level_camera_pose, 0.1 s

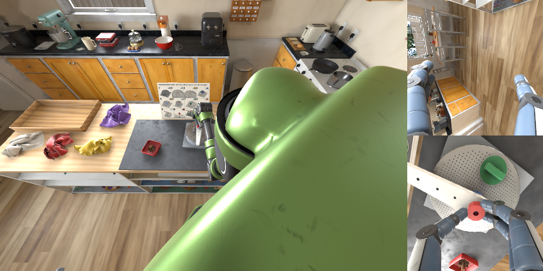R -33 781 618, 0 100 -1, 54 -1 -84, 20, tips 0 -20 145, 12 17 147, -12 18 146. L -545 656 -179, -82 57 9, 57 82 -6, 126, tips 0 75 145, 12 -74 147, -12 -74 147. Base. Head -54 56. Camera 922, 0 83 56, 100 0 0
R492695405500600499554499416020t500500500i500500500m500500500 L364664205418557509557582494126t500500500i500500500m500500500 B500500500 E500500

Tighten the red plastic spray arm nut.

R492695405500600500540500409005t500509497i500492498m500494498
